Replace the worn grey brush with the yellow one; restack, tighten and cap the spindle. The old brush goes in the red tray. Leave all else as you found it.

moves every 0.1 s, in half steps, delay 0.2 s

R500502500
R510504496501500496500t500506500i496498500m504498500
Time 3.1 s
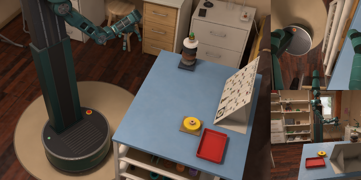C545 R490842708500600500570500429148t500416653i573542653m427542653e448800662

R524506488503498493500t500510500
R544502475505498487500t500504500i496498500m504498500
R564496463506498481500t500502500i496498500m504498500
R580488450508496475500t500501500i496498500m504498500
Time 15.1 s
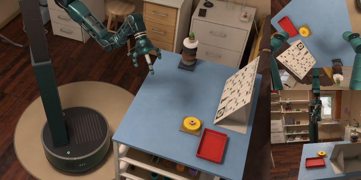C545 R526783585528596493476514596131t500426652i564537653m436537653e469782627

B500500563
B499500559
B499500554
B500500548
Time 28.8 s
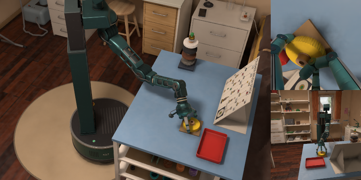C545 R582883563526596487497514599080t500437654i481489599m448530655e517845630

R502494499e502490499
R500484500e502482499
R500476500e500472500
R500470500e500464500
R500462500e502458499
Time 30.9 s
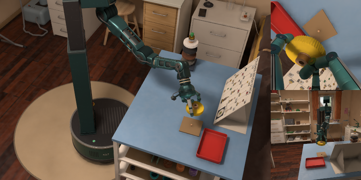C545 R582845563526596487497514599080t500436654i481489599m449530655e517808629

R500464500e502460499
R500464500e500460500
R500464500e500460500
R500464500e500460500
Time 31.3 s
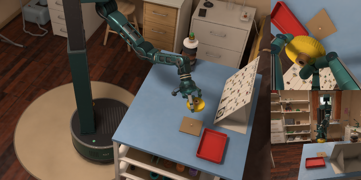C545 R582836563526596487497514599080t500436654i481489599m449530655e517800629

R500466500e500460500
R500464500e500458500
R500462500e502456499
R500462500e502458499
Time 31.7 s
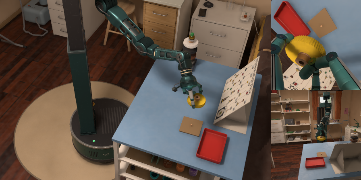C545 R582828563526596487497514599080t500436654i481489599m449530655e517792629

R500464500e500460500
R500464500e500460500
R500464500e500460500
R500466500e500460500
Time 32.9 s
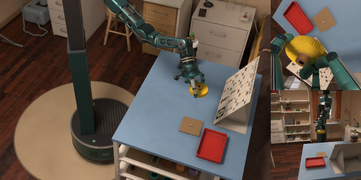C545 R582810563526596487497514599080t500436654i481489599m449530655e517772630

E521500
E551500
E583500
E604500
E608500
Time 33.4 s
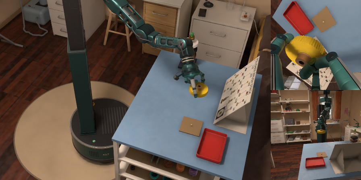C545 R582810563526596487497514599080t500436654i481489599m449530655e517772630

E592500
E560500
hold
hold
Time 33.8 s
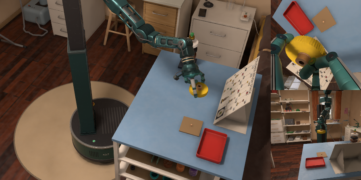C545 R582810563526596487497514599080t500436654i481489599m449530655e517772630

hold
hold
hold
hold
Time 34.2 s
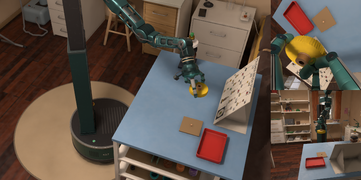C545 R582810563526596487497514599080t500436654i481489599m449530655e517772630

R495502520
R489506542
R480520569500494500500
R475532587500490500500
R473542597500488500500
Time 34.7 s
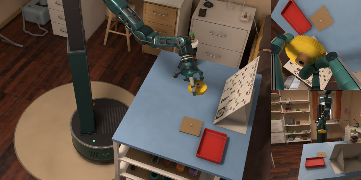C545 R580810569526596487497515599080t500436654i481489599m449530655e516777632

R471546597500486500500
R471550595502484500500
R473550593502484502500
R473550593502486502500
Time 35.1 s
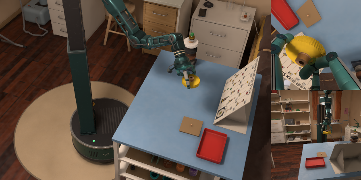C545 R574819590528595489487515598080t500436654i481489599m449530655e507794645

R473548595500486500500
R473548595500484500500
R473548595502484500500
R473548593502486500500
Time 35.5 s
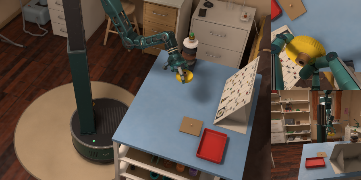C545 R568829610529595492476515596080t500436654i481489599m449530655e496806658

R475548591500486500500
R475550593500484500500
R475548595502484500500
R473548593502486500500
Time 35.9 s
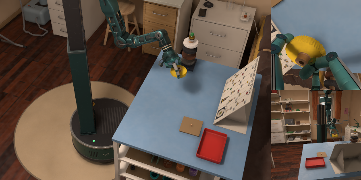C545 R561841633529596495464515592080t500436654i481489599m449530655e480814672

R473548593502486500500
R473548593500484500500
R475548593500484500500
R475550593502486500500
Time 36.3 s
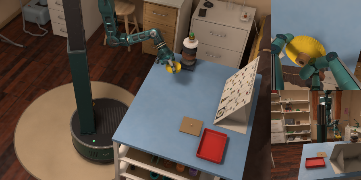C545 R555851654529596499454515588080t500436654i481489599m449530655e467816677

R475550593502486500500
R473548595502484500500
R475548593502484500500
R475548591502486500500
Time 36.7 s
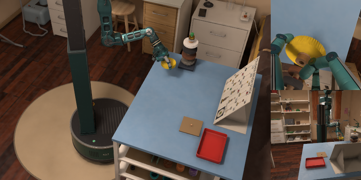C545 R550861675529596502445515582080t500436654i481489599m449530655e458816678

R478550583502488500500
R484560566500490500500
R489568546500492500500
R493558524
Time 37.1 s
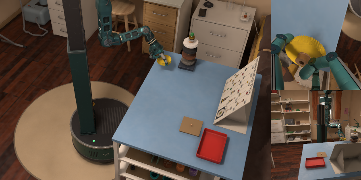C545 R545872693529596504437516576080t500436654i481489599m449530655e457816677

R498540508502498500500
R500520502
R500508500
hold
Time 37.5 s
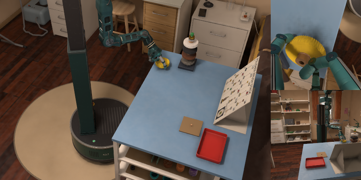C545 R544881696529596506436515575080t500436654i481489599m449530655e458816677

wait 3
R500504500
R500508500
R500510500
R500512500
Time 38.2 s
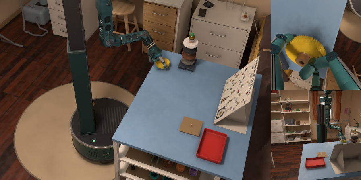C545 R544881696529596506436515575080t500436654i481489599m449530655e458816677

R500514500
R500514500
R502512500
R500512500
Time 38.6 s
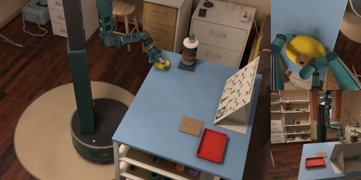C545 R544884696529596506436515575080t500436654i481489599m449530655e459816678

R500514500
R500514500
R500502500500500500500
hold
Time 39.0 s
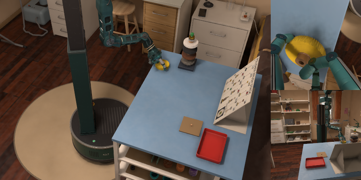C545 R544885696529595506436515575080t500436654i481489599m449529655e459816678

hold
hold
hold
hold
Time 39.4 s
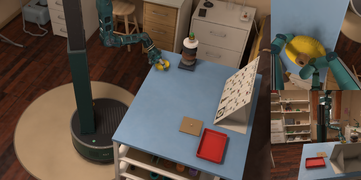C545 R544885696529595506436515575080t500436654i481489599m449529655e459816678

Rt500501500m501500501
R500504500500500502500t500491497m490506499
Rm486508498
Rt500491497m486508497
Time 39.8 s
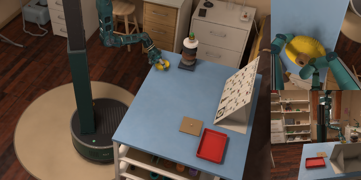C545 R544885696529596506436514575083t500434654i481489599m447531655e459816678

Rt500495498m490506498
Rt500500499m497502499
Rt500503501
Rm502499500
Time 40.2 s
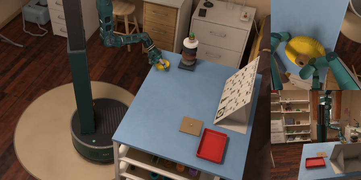C545 R544885696528596506436514575099t500425650i481489599m433539652e459816678

hold
hold
hold
R500482500
R500460500
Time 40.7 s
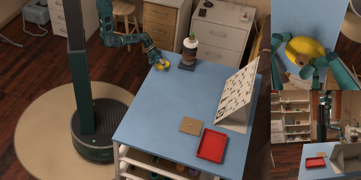C545 R544885696528596506436514575096t500428652i481489599m435538652e459816678

R500442500
R500432500
R500444500
R500464500
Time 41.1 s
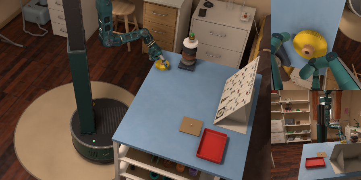C545 R544873696529596506436514575096t500428652i481489599m435538652e457816677

R500484500
hold
hold
hold
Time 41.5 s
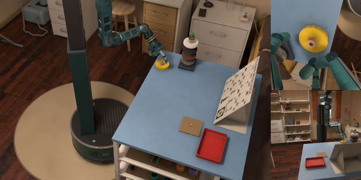C545 R544868696528596506436514575096t500428652i481489599m435538652e457816677

hold
R502502500
hold
R502504502
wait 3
R512500508500498498500t500497501i534520549m505497500
R523496521502498496500t500502500i543525553m510494500
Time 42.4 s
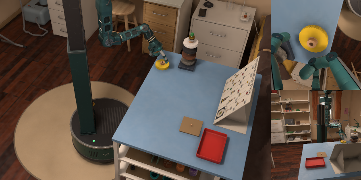C545 R544868696528596506436514575096t500428652i481489599m435538652e457816677

R537480535504496494500t500504500m510494500
R547464547504494492500m510494500
R554450558504492490500t500502500m510494500
R558440566504492490500t500504500m510494500
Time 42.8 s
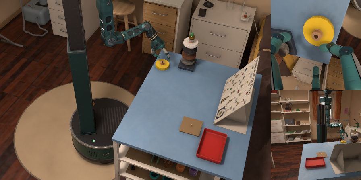C545 R552863703532594509434516573088t500431653i521512651m445532652e463816680

R558434570506492488500t500510500m510494500
R554432570506492488500t500515500m510494500
R550430570506492490500t500517500m510494500
R548428569506492490500t500513500m510494500
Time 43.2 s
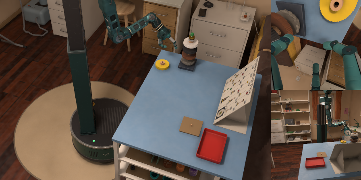C545 R563851716539591514431518570077t500438653i524514652m456526652e472815686

R546424569506494490500t500512500m510494500
R542420567506494492500t500512500m510494500
R538418565506494494500t500512500m510494500
R536416563506494494500t500512500m504497500
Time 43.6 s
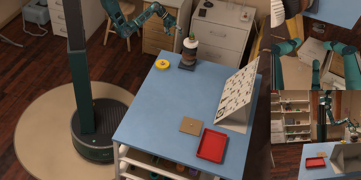C545 R573834732544587520429520568057t500455653i524514652m467519653e483811695

R534412559506496494500t500505500
R532408555506496496500t500508497i490494496m511494496
R533406547t500502500i501500500m502499500
R537404535502500502500t500504499i496498499m505497499
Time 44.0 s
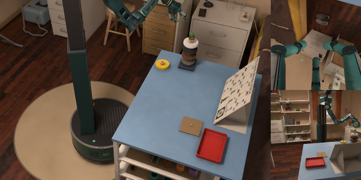C545 R582812747547584526427520566042t500468652i523513652m475514652e497802708

R544404509498506508500t500511497i489494495m512493495
R549412479494510514500t500499500i502501501m498501500
R546442441491516524500t500499501i506503502m495503501
R541476409487520530500m491505504
